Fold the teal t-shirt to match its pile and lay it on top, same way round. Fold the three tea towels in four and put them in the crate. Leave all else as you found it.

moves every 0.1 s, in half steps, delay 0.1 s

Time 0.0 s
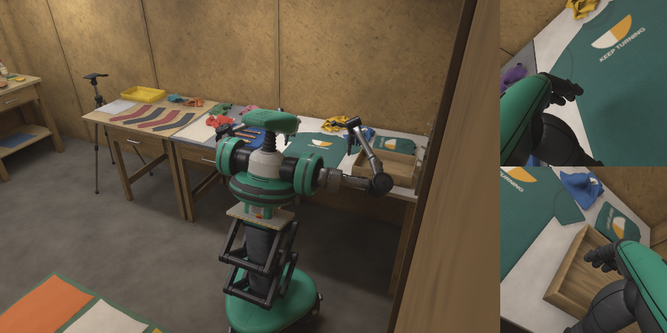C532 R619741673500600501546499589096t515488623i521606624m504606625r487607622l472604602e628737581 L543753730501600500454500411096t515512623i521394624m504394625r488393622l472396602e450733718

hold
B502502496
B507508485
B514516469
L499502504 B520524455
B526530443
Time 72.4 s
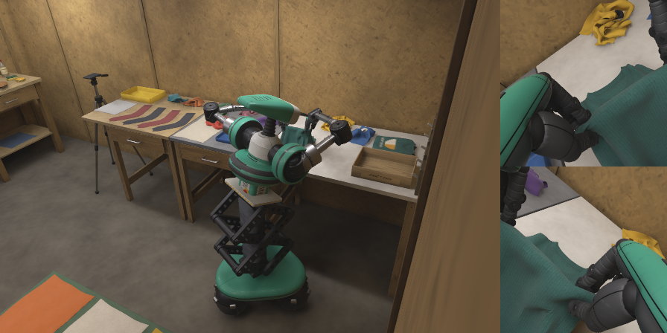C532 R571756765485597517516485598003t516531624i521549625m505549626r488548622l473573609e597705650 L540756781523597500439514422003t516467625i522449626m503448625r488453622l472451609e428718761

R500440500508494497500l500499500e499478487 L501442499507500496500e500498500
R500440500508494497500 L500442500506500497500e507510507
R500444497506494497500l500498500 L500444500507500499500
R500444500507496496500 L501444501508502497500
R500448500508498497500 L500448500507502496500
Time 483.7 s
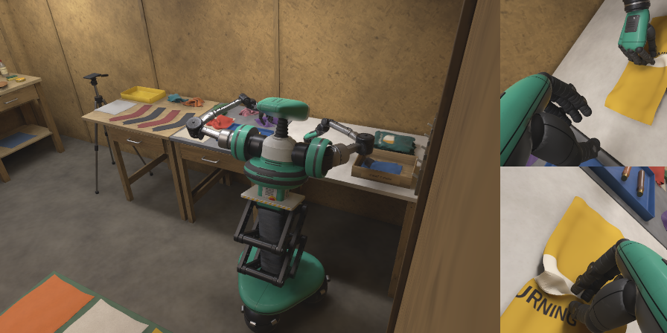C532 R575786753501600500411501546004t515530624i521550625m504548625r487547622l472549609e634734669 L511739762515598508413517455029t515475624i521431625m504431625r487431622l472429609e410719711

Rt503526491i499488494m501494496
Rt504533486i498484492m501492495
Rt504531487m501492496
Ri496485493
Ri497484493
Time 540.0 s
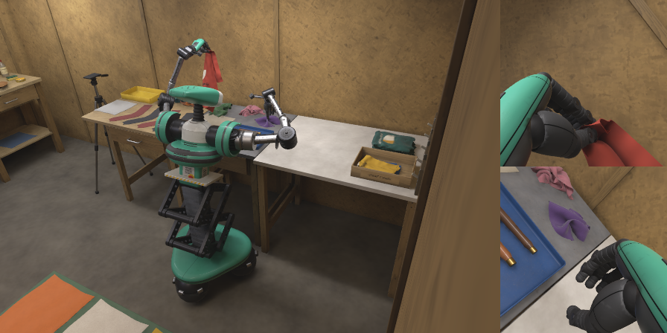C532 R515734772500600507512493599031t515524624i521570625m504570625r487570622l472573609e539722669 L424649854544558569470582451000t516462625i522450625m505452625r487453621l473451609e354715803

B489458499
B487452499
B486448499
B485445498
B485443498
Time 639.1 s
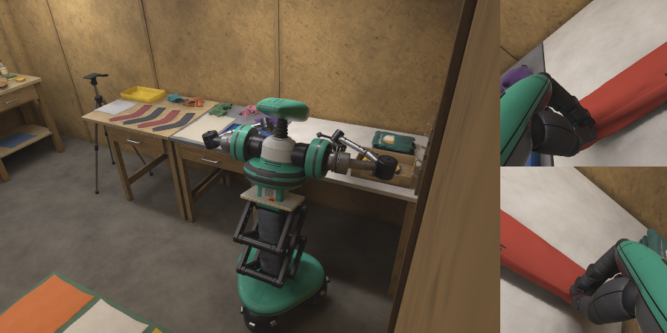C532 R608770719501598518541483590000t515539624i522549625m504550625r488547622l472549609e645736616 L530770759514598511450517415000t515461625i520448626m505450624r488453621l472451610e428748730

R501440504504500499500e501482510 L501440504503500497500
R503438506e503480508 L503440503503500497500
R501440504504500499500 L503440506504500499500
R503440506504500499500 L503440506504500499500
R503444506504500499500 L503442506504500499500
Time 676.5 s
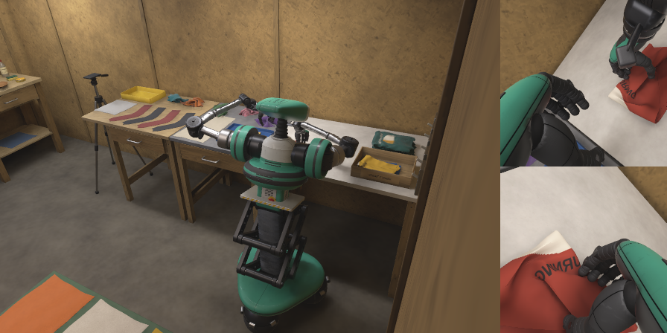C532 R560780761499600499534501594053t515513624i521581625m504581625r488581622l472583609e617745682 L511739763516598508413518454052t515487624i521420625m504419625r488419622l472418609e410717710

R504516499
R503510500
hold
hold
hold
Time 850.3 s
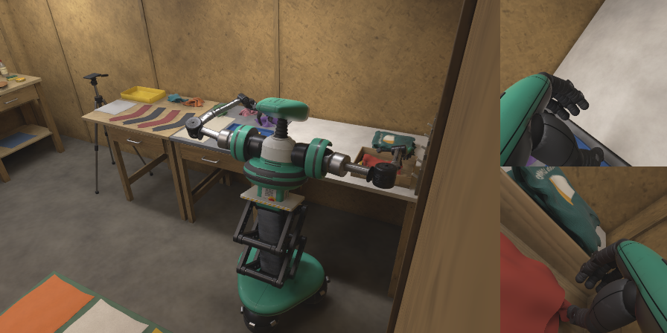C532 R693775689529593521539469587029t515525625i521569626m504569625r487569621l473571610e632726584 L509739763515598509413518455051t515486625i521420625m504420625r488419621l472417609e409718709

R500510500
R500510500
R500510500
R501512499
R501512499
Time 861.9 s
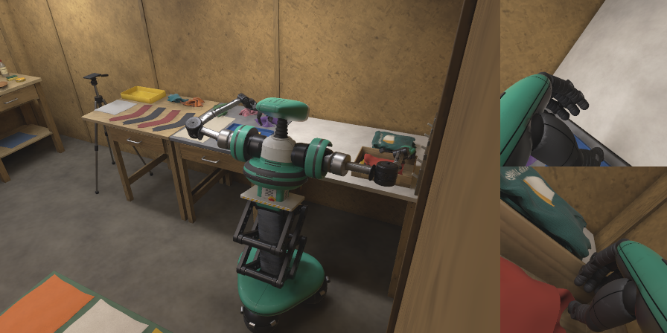C532 R700775695530590531546458578019t515530625i521564625m504564626r488564622l473566609e635727588 L509739764515598509413518455051t515486625i521420625m504420625r488419621l472417609e409718709

R499474499494500503500
R499472499496500504500
R496472499496500504500
R496472499496498504500
R493474499496498507500
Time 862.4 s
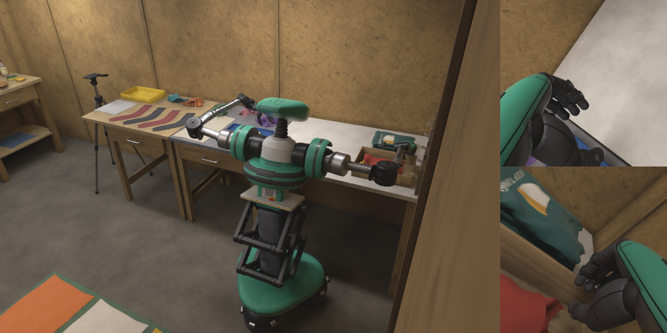C532 R699769695527592527547463580019t515530625i521564625m504564626r488564622l473566609e635726588 L509739763515598509413518455051t515486625i521420625m504420625r488419621l472417609e409718709

R496478499497498506500
R496484499499498504500
R497490500
R499496499500500503500
hold
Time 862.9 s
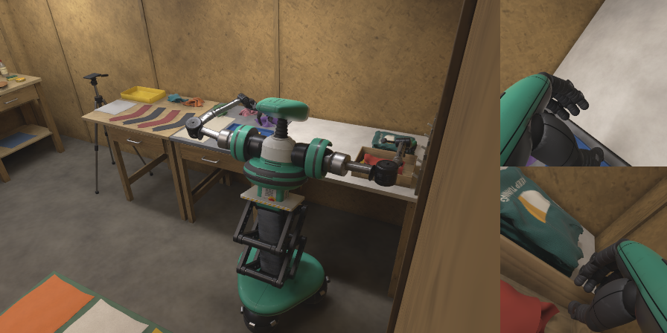C532 R698765694523594526547466581019t515530625i521564625m504564626r488564622l473566609e635726588 L509739763515598509413518455051t515486625i521420625m504420625r488419621l472417609e409718709

R500500500
R499498501t500498500i500502500m500503500r500502500l500503500
R492490500t500492500i500508500m500508500r500508500l500508500
R480478500499498501500t500487500i500513500m500513500r500510500l500512500
R465464502499496504500t500483500i500517500m500513500r500515500l500513500
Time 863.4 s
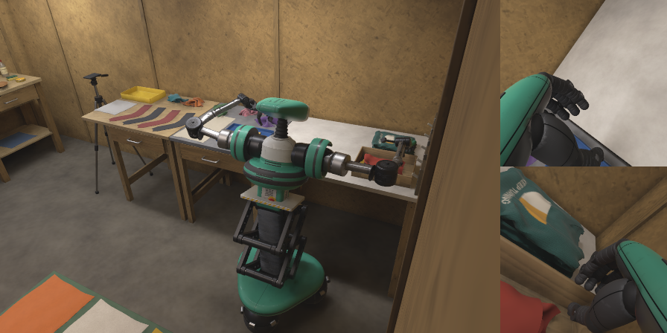C532 R697763694522594526547466582032t515523625i521571625m504571626r488571622l473573609e635726587 L509739764515598509413518455051t515486625i521420625m504420625r488419621l472417609e409718709

R453456504497494506500t500482500i500518500m500515500r500518500l500515500
R448456507496492507500t500481500i500518500m500517500r500516500l500514499
R446460509494492506500t500481500i500516500m500519500r500518500l500514497
R445466510494492506500t500482498i500517499m500521499r500519499l500515494e501504501
R442472513494490506500t500487498i500512499m500515499e501506501
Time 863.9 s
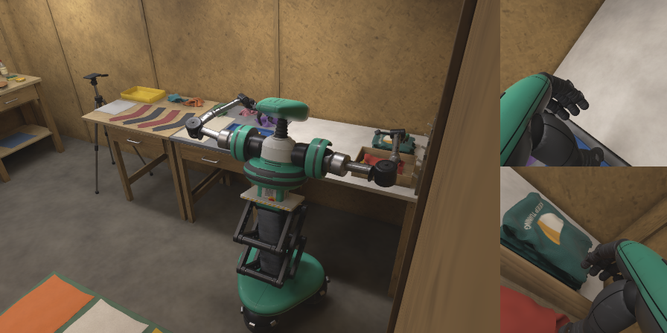C532 R684753696517596523544472585088t515495625i521599625m504598626r488598622l473595607e634725586 L509739764515598509413518455051t515486625i521420625m504420625r488419621l472417609e409718709

R441474514494488506500i500507499r500509499l499509495
R438478514494488506500
R436478516494488506500l499504498
R435478517494488506500
R435480520494488506500
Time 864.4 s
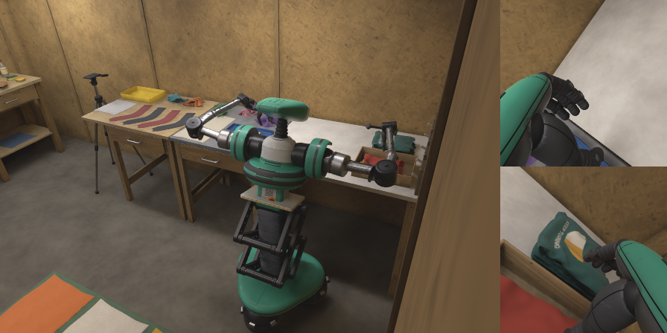C532 R668748699510597520536478591096t515488623i521606624m504606625r488606621l472603603e635726588 L509739763515598509413518455051t515486625i521420625m504420625r488419621l472417609e409718709

R435482520494488506500
R436480521494488506500
R438480520493488504500
R439478521493490504500
R438480523493490504500
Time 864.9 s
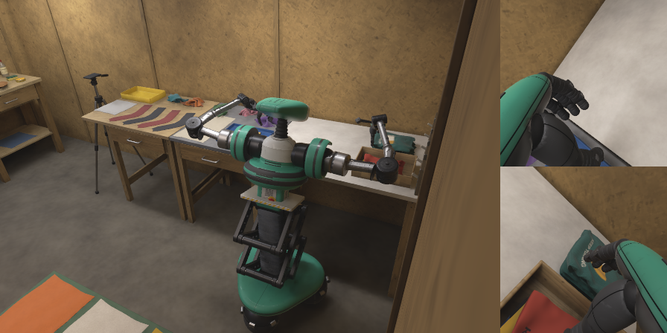C532 R651743704505599515528484595096t515488623i521606624m504606625r488606621l472605602e638725593 L509739763515598509413518455051t515486625i521420625m504420625r488419621l472417609e409718710

R439478524494490503500
R439480524494488503500
R439478524494488503500
R438480526493490501500
R438480526494490500500
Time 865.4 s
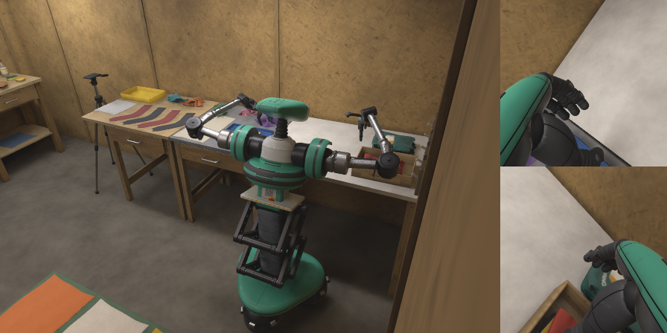C532 R636738710502599510519490598096t515488623i521606624m504606625r488606621l472605602e642725604 L509739763515598509413518455051t515486625i521420625m504420625r488419621l472417609e409718709

R441480526494490500500e516488549
R451482521496492501500
R465486516497494500500
R480494509
R494498503
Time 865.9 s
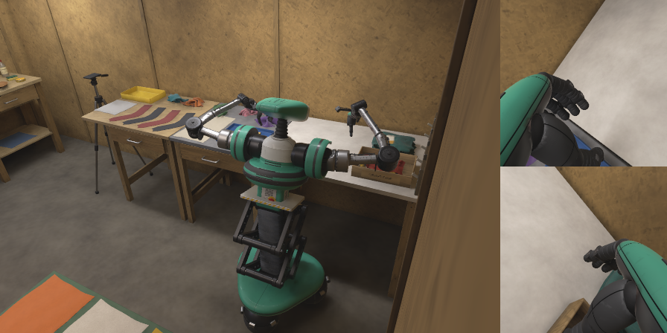C532 R625734715502600507513493599096t515488623i521606624m504606625r488606621l472605602e645723613 L509739764515598509413518455051t515486625i521420625m504420625r488419621l472417609e409718710

hold
hold
Lt500505500i500495500m500496500r500495500l500496500
Lt500511500i500490500m500490500r500490500l500491499
Lt500516500i500485500m500485500r500486500l500487497
Lt501517500i500483500m500483500r500484500l500487495
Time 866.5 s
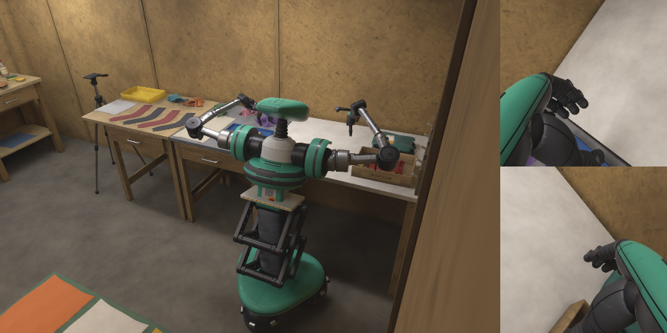C532 R625734715501600507513493599096t515488623i521606624m504606625r488606621l472605602e645723613 L509739764515598509413518455065t515493625i521413625m504413625r488413621l472410609e409718709

Lt501517498i500484499m500483500r500487500l500488495
Ll500491496
Lr500494500
Lr500495500
hold
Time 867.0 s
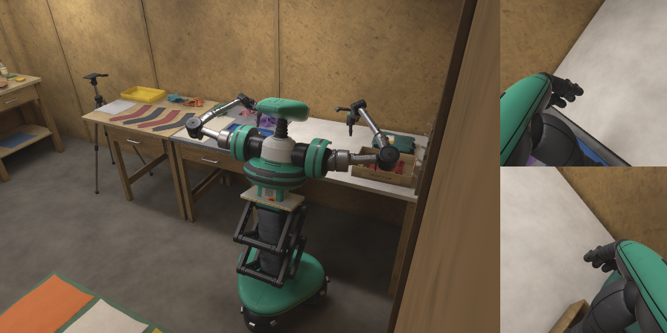C532 R625734715501600507513493599096t515488623i521606624m504606625r488606621l472605602e645723613 L509739764515598509413518455096t515512623i521394624m504394626r488396622l472396602e409718710

hold
hold
Ll500501501
hold
Ll500500501
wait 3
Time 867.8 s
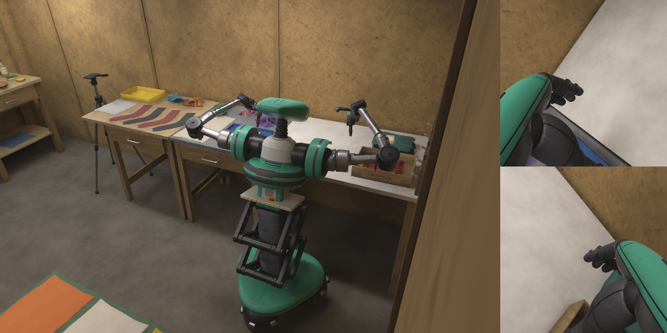C532 R625734715501600507513493599096t515488623i521606624m504606625r488606621l472605602e645723613 L509739764515598509413518455096t515513623i521394624m504394626r488393621l472397603e409718710

Ll500498499
hold
hold
hold
hold
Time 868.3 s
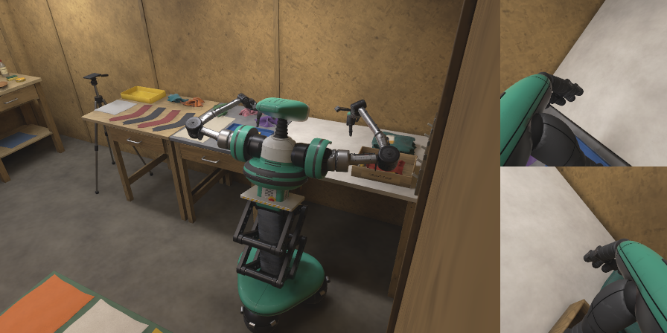C532 R625734715501600507513493599096t515488623i521606624m504606625r488606621l472605602e645723613 L509739764515598509413518455096t515513623i521394624m504394626r488393621l472395602e409718710

hold
hold
hold
hold
hold
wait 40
done
